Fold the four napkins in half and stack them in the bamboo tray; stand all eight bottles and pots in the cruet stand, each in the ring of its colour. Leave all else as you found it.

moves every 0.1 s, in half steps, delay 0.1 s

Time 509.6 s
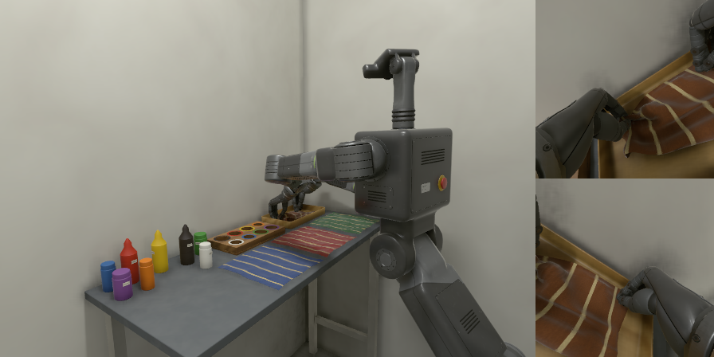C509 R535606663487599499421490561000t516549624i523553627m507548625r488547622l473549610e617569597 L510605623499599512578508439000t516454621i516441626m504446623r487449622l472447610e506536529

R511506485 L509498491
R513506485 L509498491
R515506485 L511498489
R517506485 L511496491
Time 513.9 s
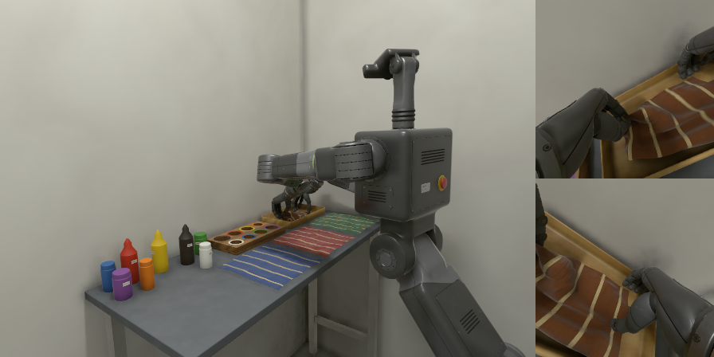C509 R538606657494600495421499561069t515505625i521589625m504589625r488589622l473587610e620571596 L514601620506598521579509439000t516454621i516441626m504446623r487449622l472447610e500535524

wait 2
R497502494502500498500t500502500i499499500m500499500r500496500l499499500 L498496496504500496500
R493502491504500496500t500508500i499496500m500498500r500494500l499498500 L497494494509500493500
R493504493504500496500t501518499i499491500m500495500l499499499 L495494494
R494504497t502522499i500490500m500494500r500497500l499501499 L494496497504500496500
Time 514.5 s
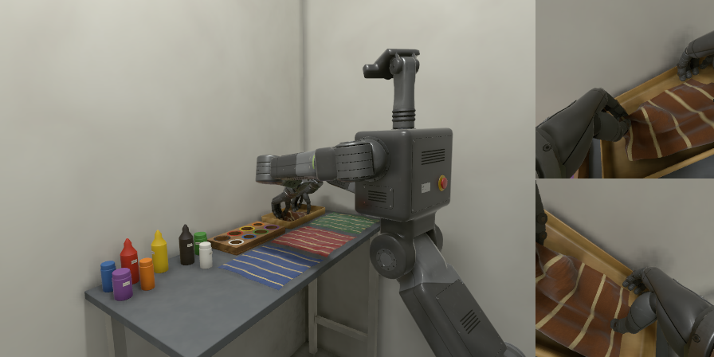C509 R538606656496600497421499561061t514510624i521584625m504587625r488584622l473582611e619571596 L514600620509596525579509439000t516454621i516441626m504446623r487449622l472447610e498535522

R496504500502500500500t502524497i500488499m500492499r500496500l499499498
R498504500t501515497i500491499m500493499r500494500l499498498 L498498502
R498502500t500503499i500497499m500496499r500496500l499500499 L498498500
R498500500t499490502i500503501m500498501l500501499 L498498500
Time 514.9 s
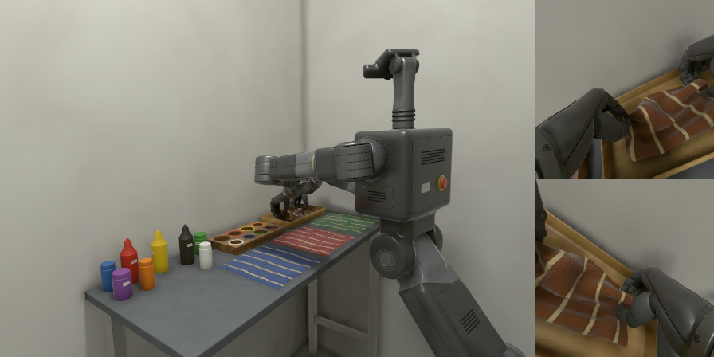C509 R537606657496600498421498561030t516531622i521573624m504579624r488579622l472580610e619571596 L513600620509596525579509439000t516454621i516441626m504446623r487449622l472447610e498535522

R498500500t499483503i500507501m500501501r500502500l500502500 L498498500
R498500500t499486502i501504501m500500501r500501500l501499499 L498498500
R498502500502500500500t499488501 L498498500
R498504498i500498500m500498500r500498500l500498500 L496498500
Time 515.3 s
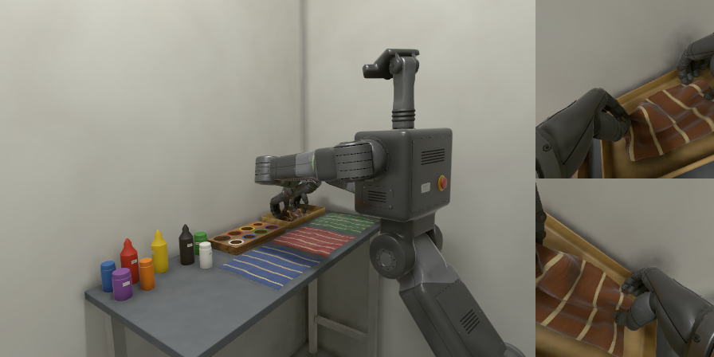C509 R536606658496600498421498561046t515518624i521578626m504579625r488580622l473580609e618570596 L513600621509596525579509439000t516454621i516441626m504446623r487449622l472447610e498536522

R498504498 L496496500
R498504498500500502500t500500501i500497500m500498500r500497500l500497500 L498496500
R498504500t501505500m500499500r500494500l500494500 L498496500
R498504500t501516498i500493499m500497499 L498498502
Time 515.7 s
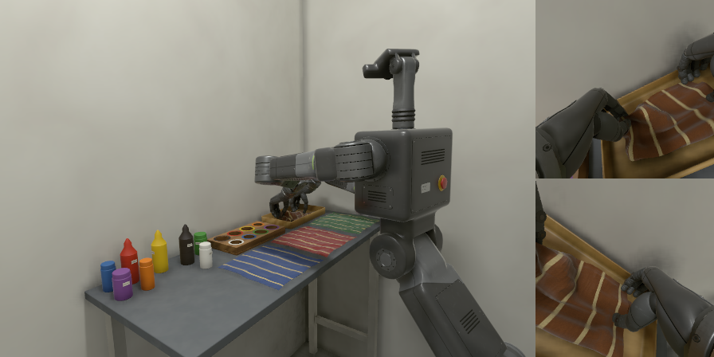C509 R536606658495600498421497561046t515515625i521575626m504577625r488576622l473577609e617570596 L512600621509596525579509439000t516454621i516441626m504446623r487449622l472447610e498535522

Rt502528493i499487497m500493498r500495500 L496498502
R496504500t500502500i500498500m500496500r500499500
R496502500t500499501i500499501m500499501r500496500l500496500 L496498500
R496500500502500502500t500504500i500496500m500498501r500495500l500494500
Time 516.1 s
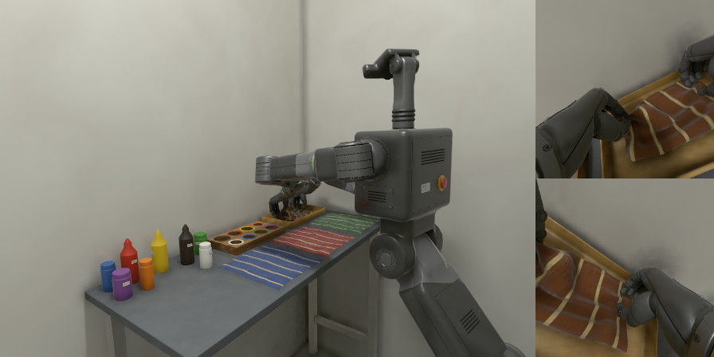C509 R535606659494600498421497561025t516530622i521569625m504572625r488571622l472573609e617570596 L512600622509596525579509439000t516454621i516441626m504446623r487449622l472447610e498536523

Rt501513497i500490498m500496499r500495500 L496498500
R498502500i500491498m500495499r500496500l500496500
R498500500t500506499m500496500r500496500l500496500 L496498500
R498498500502500500500t500499501i500499500r500496500 L498498500
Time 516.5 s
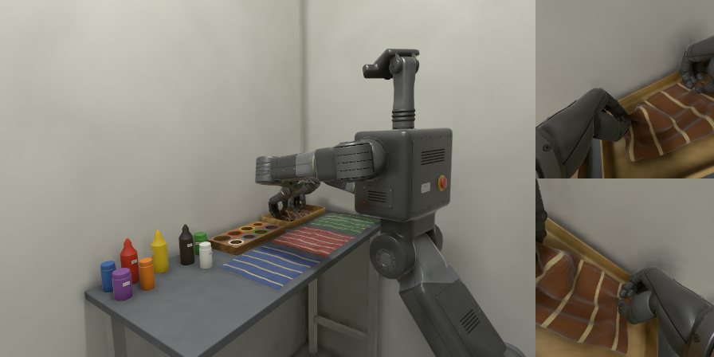C509 R534607659494600499421496561006t516542620i521559623m504567624r488565622l472567609e616570596 L511600622509596525579509439000t516454621i516441626m504446623r487449622l472447610e498536523

R498498500t499497502r500496500l500497500 L496496500
R498500500t500497502i500500501m500499501r500497500l500497500
R498498500500500502500 L498498500
R496500500502500502500t499500500i500498500m500498500r500498500l500498500 L498498500
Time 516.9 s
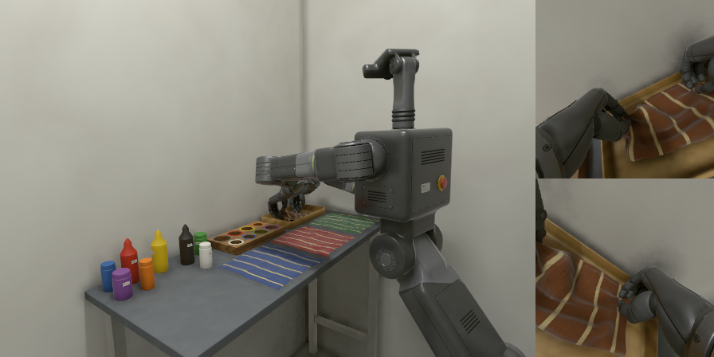C509 R534606659493600500421495561007t516540622i521559624m504565624r488561622l472563609e616570596 L510600623509596525579509439000t516454621i516441626m504446623r487449622l472447610e499536523

R496500502t500502500i500497500m500498500r500497500l500498500 L498498500
Rt500503499m500498500l500498500 L498498500
R498500500t501507498i500496499m500497500 L496498502
R496500500t501509497i500494498m500497499r500498500l501498500
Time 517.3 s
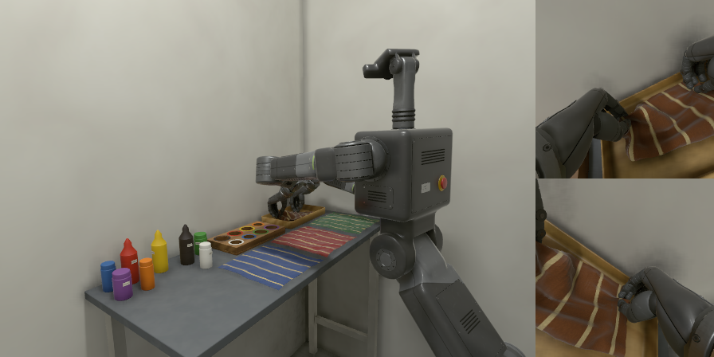C509 R533606660492600501421494561002t516542621i521556624m504561624r488558622l472561609e616570596 L510600623509596525579509439000t516454621i516441626m504446623r487449622l472447610e499536523

R496500502t501509497i500494498m500497500 L496498500
R496498500500500502500t501512495i499492497m500497499r500498500l500498500 L498498500
R496498500t501515493i499490496m500497499l500498500 L496498500e502494504
R496500500t502518491i499487495m500496499r500498500l500498500 L498496500
